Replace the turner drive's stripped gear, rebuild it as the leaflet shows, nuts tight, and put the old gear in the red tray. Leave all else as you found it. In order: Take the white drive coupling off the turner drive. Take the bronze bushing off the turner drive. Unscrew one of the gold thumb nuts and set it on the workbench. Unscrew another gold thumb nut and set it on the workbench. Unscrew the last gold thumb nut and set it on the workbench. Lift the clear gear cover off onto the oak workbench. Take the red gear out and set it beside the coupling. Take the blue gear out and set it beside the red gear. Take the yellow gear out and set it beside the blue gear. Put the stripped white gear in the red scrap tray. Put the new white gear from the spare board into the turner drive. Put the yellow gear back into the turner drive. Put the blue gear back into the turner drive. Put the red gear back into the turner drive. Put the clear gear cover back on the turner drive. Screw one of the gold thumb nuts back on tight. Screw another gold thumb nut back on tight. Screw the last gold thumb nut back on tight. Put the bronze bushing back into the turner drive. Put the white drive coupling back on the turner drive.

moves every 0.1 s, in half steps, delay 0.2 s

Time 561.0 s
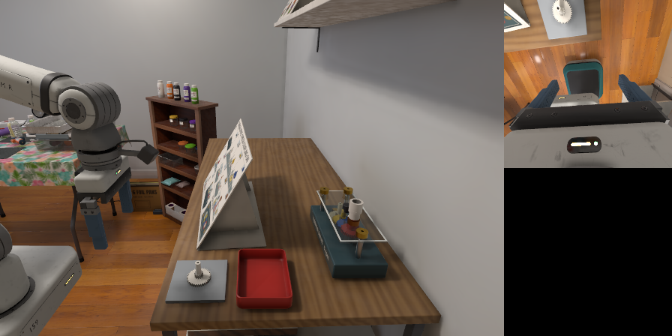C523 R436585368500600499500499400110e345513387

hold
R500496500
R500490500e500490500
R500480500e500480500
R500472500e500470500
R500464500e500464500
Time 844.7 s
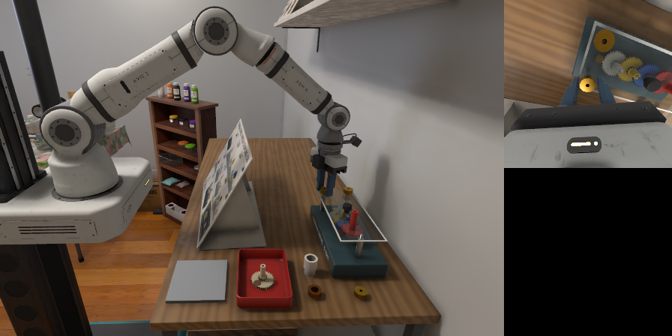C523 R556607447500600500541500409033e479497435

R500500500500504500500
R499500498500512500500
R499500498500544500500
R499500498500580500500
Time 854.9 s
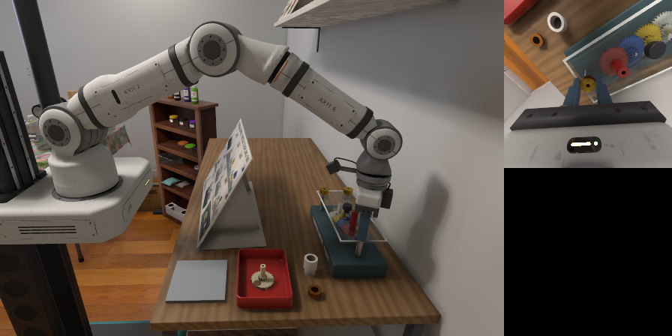C523 R566607393500600500552500585026e484506406

R500500500498622501500
R500500500499622503500
R500500500501622502500
R502500499501622502500
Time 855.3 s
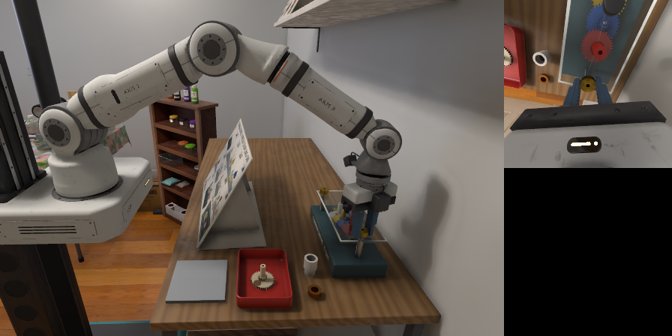C523 R566607393500600500599500514026e483506406

R502500499499622503500
R502500499499622503500
R502500499499624503500
R502500499500624500500
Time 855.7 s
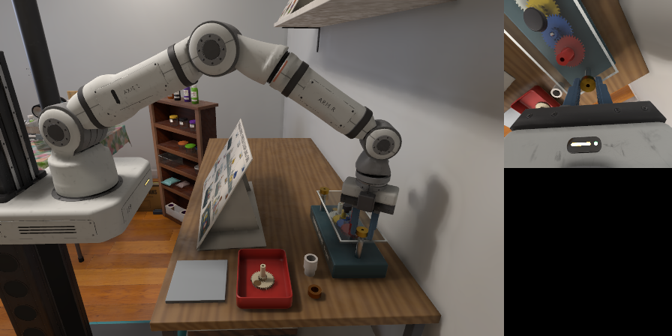C523 R566607393500600500574500433026e483506406

R502500499500622500500
R502500499500622500500
R502498499500622500500
R502498499501622502500
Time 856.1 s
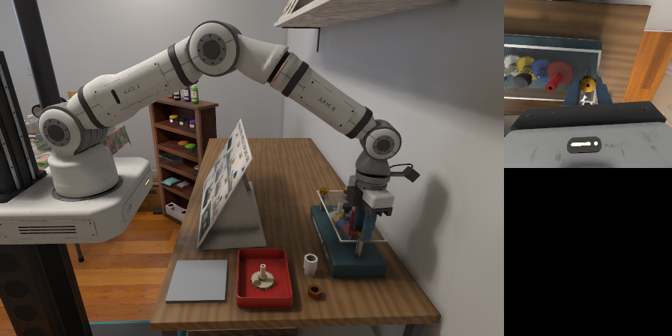C523 R566607393500600500505500400026e483506407

R502498499501622502500
R502498499500622500500
R501498497498622501500
R501498497498622501500
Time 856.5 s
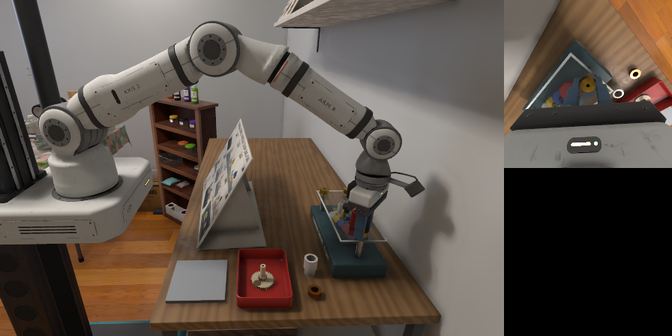C523 R566607393500600500426500432026e483506406

R501498497498624501500
R501498497498624501500
R501498497499622503500
R501498497499622503500
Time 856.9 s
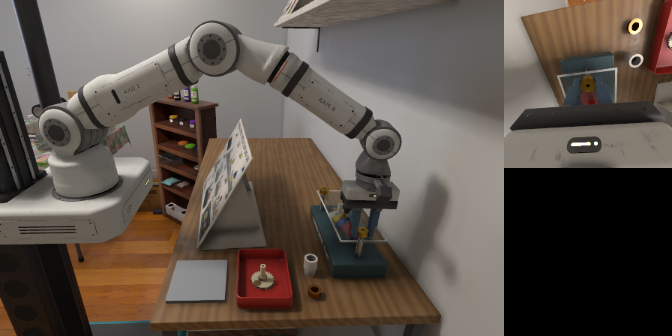C523 R566607393501600500401501515026e483506407

R501498497501622502500
R501498497500622500500
R501498497499614503500
R501498497501574502500
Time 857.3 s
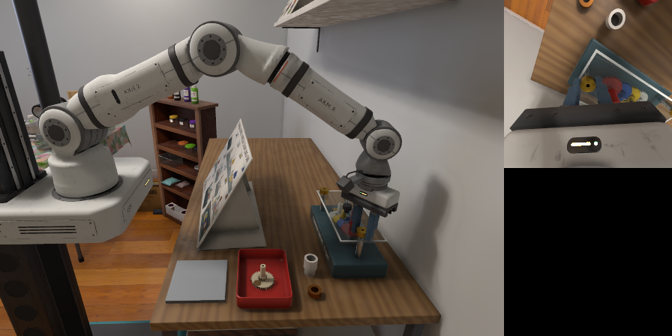C523 R566607393501600500458500591026e483506406

R501498497500528500500
hold
R501498497500500500500
hold
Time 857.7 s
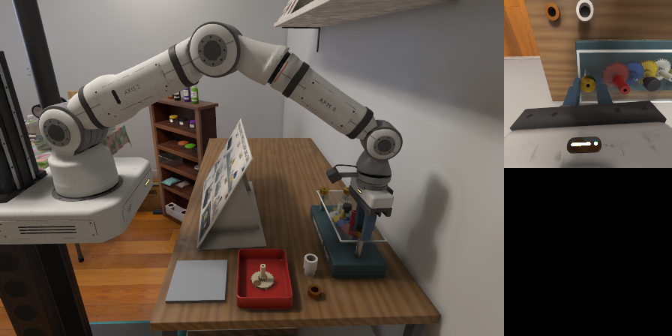C523 R566607393500600500490500600026e484506406

hold
R501498497500498500510
R499498498500488500507
R499498498500448500500
R499498498500406500500
R499498498502382499500
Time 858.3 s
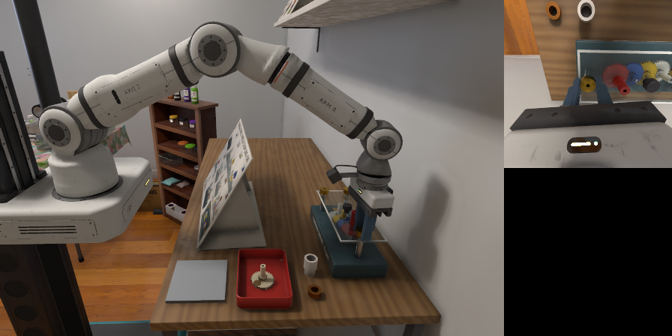C523 R566607393500600500484500599026e484506406

R499498498502376499500
R499498498502376499500
R500500500499378498500
R500500500499378498500
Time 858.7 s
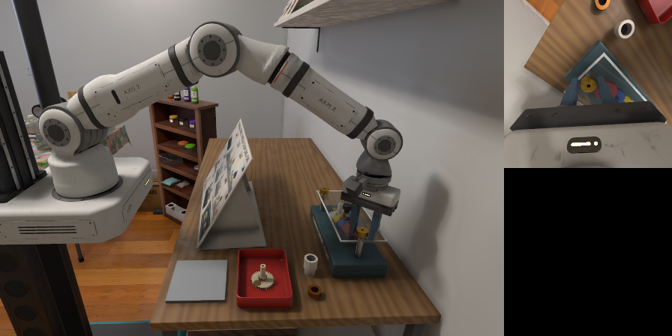C523 R566607392500600500411500545033e484506406

R498498501500378500500
R498498501500378500500
R500500500502378499500
R500500500502378499500
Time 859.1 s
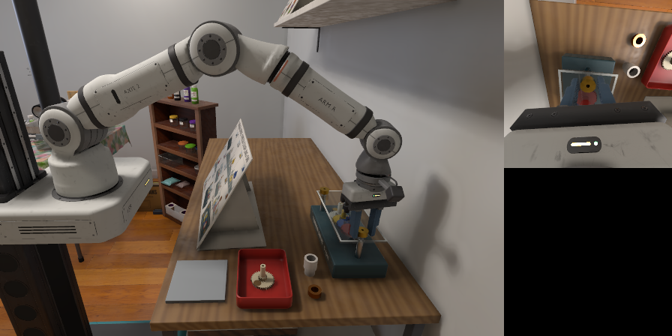C523 R566606393500600500405500470033e483506407

R500500500500378500500
R500498500500376500500
R498498501500376500500
R499500498500378500500
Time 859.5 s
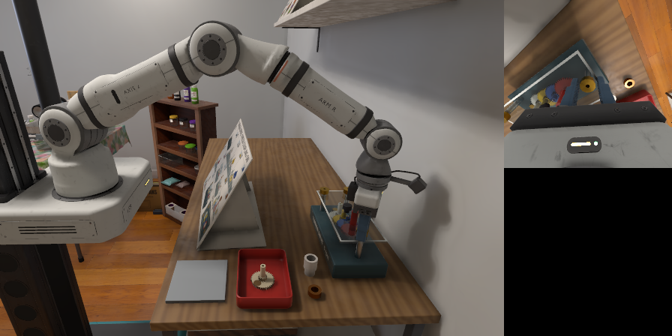C523 R566606393500600500474500404033e484506406

R500500500500378500500
R500500500502378499500
R498498501501378497500
R497498499501378497500
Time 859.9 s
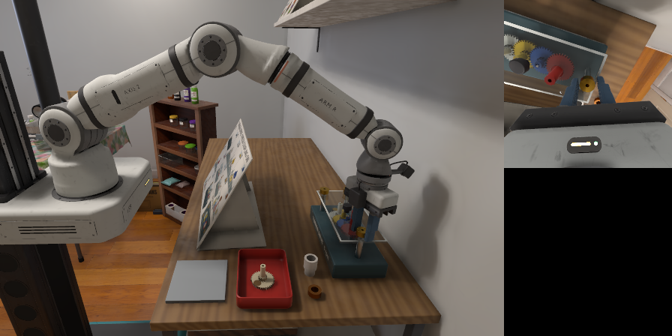C523 R566607393500600500558500419033e484506406

R498498501500378500500
R500500500500378500500
R500500500499378498500
R500498500501378497500
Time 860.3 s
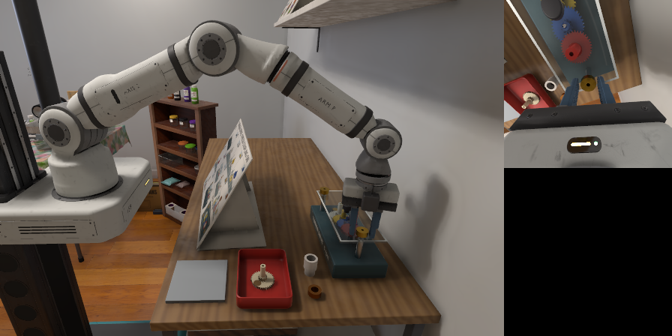C523 R566606393500600500598500482033e483506406

R500498500500378500500
R500500500500378500500
R500500500500386500500
R498498501502426499500
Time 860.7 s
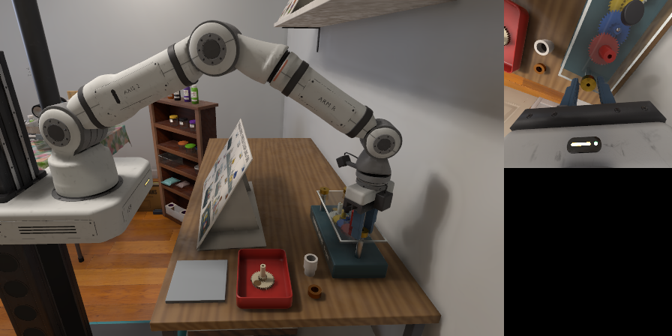C523 R566606393500600500568500573033e483506407

hold
R499500498500496500500
hold
R500500500500500500467
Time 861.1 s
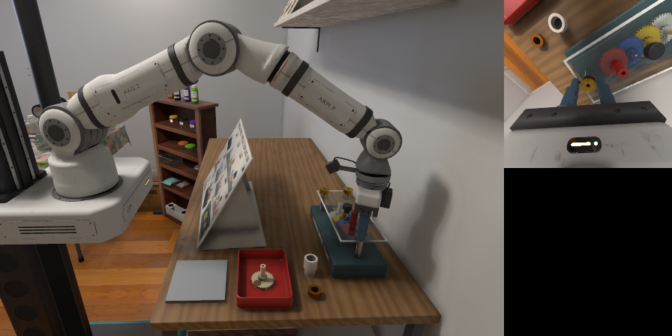C523 R566606393500600500541500591033e483506406

hold
R500500500500502500500
R500500500500504500500
R499500498500514500500
R499500498500550500500
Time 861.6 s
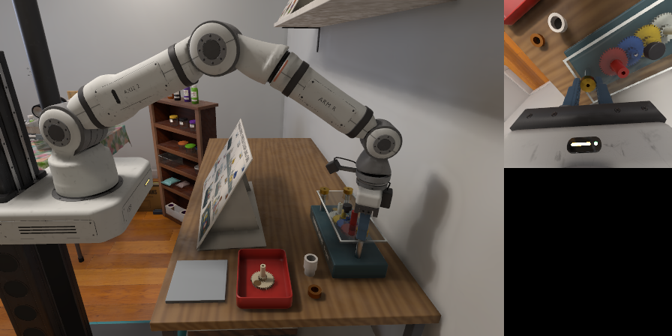C523 R566606393500600500541500591027e483506407

R499500498500590500500
R499500498498614501500
R499500498498620501500
R499500498498622501500
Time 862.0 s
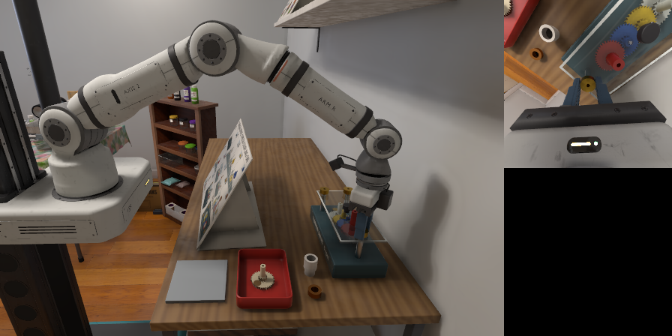C523 R566606393500600500577500564027e483506406

R499500498498622501500
R499500498499622503500
R499500498499622503500
R499500498499622503500
